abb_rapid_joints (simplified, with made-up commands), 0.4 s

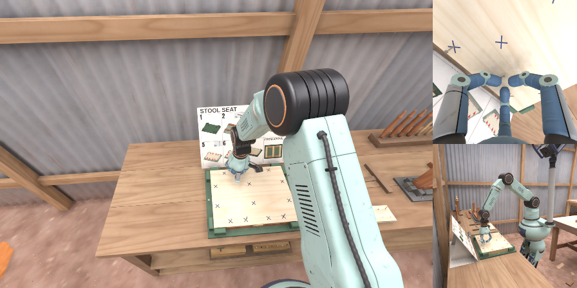R joints -8 44 101 -1 30 -101, 497 72 845, -1 0 -100, -34 94 0, 14, tips 0 -15 132, 13 8 132, -13 7 133. Torso joints 313. Base. Head -5 48. Camera 48 203 1564, 67 -6 -74, -9 -100 0
MoveAbsJ [-8.0,44.5,100.7,-1.0,30.3,-101.3], v10, fine, tool0;
g_MoveTo 13.7;
Set_thumb [0.0,-15.1,132.4];
Set_index [12.6,7.7,132.4];
Set_middle [-12.9,7.2,132.7];
Set_torso [313.1];
Set_base [0.0,0.0,0.0];
Set_head [-4.9,48.1];

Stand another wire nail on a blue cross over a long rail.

MoveAbsJ [-8.0,45.0,100.6,-1.0,29.9,-101.4], v10, fine, tool0;
g_MoveTo 14.1;
Set_thumb [0.0,-14.7,131.9];
Set_index [12.8,7.9,132.5];
Set_middle [-12.6,7.5,132.4];
Set_base [0.0,-0.1,0.0];
